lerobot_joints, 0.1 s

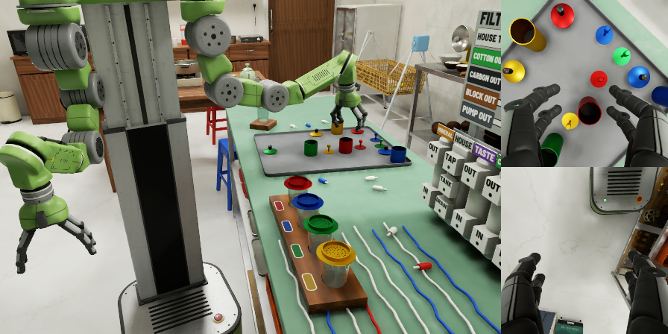R joints 18 -35 58 93 69 -158 -39, 357 -286 58, 0 0 -100, 0 100 0, 126, tips 18 -74 147, 18 74 147, -18 74 147, -18 -74 147. L joints 91 13 50 47 134 119 -109, 42 761 106, -11 24 -97, 92 40 0, 73, tips 19 44 146, 18 -45 146, -18 -44 147, -18 44 146. Torso joints 698. Base. Camera 1167 -124 579, -84 34 -42, 39 92 -4
{"right_j1.pos": 18.0, "right_j2.pos": -35.4, "right_j3.pos": 58.5, "right_j4.pos": 93.3, "right_j5.pos": 68.8, "right_j6.pos": -158.0, "right_j7.pos": -39.2, "right_grip.pos": 100, "right_thumb_x.pos": 18.4, "right_thumb_y.pos": -73.8, "right_thumb_z.pos": 146.7, "right_index_x.pos": 18.4, "right_index_y.pos": 73.6, "right_index_z.pos": 146.7, "right_middle_x.pos": -18.4, "right_middle_y.pos": 73.6, "right_middle_z.pos": 146.7, "right_ring_x.pos": -18.4, "right_ring_y.pos": -73.6, "right_ring_z.pos": 146.7, "left_j1.pos": 91.3, "left_j2.pos": 13.0, "left_j3.pos": 50.3, "left_j4.pos": 47.2, "left_j5.pos": 134.0, "left_j6.pos": 118.7, "left_j7.pos": -109.2, "left_grip.pos": 58, "left_thumb_x.pos": 18.8, "left_thumb_y.pos": 44.0, "left_thumb_z.pos": 146.2, "left_index_x.pos": 18.4, "left_index_y.pos": -44.5, "left_index_z.pos": 146.3, "left_middle_x.pos": -18.4, "left_middle_y.pos": -44.4, "left_middle_z.pos": 146.6, "left_ring_x.pos": -18.4, "left_ring_y.pos": 44.4, "left_ring_z.pos": 146.5, "t1.pos": 697.5, "forward.pos": 0.0, "left.pos": 0.0, "turn_left.pos": 0.0}

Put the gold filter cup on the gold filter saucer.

{"right_j1.pos": 17.9, "right_j2.pos": -35.4, "right_j3.pos": 58.5, "right_j4.pos": 93.3, "right_j5.pos": 68.7, "right_j6.pos": -158.0, "right_j7.pos": -39.2, "right_grip.pos": 100, "right_thumb_x.pos": 18.4, "right_thumb_y.pos": -73.8, "right_thumb_z.pos": 146.7, "right_index_x.pos": 18.4, "right_index_y.pos": 73.6, "right_index_z.pos": 146.7, "right_middle_x.pos": -18.4, "right_middle_y.pos": 73.6, "right_middle_z.pos": 146.7, "right_ring_x.pos": -18.4, "right_ring_y.pos": -73.6, "right_ring_z.pos": 146.7, "left_j1.pos": 95.8, "left_j2.pos": 19.8, "left_j3.pos": 44.2, "left_j4.pos": 43.9, "left_j5.pos": 136.4, "left_j6.pos": 112.7, "left_j7.pos": -105.7, "left_grip.pos": 57, "left_thumb_x.pos": 18.9, "left_thumb_y.pos": 44.6, "left_thumb_z.pos": 146.2, "left_index_x.pos": 18.4, "left_index_y.pos": -44.3, "left_index_z.pos": 146.3, "left_middle_x.pos": -18.4, "left_middle_y.pos": -44.2, "left_middle_z.pos": 146.6, "left_ring_x.pos": -18.4, "left_ring_y.pos": 44.6, "left_ring_z.pos": 146.4, "t1.pos": 697.5, "forward.pos": 0.0, "left.pos": 0.0, "turn_left.pos": 0.0}
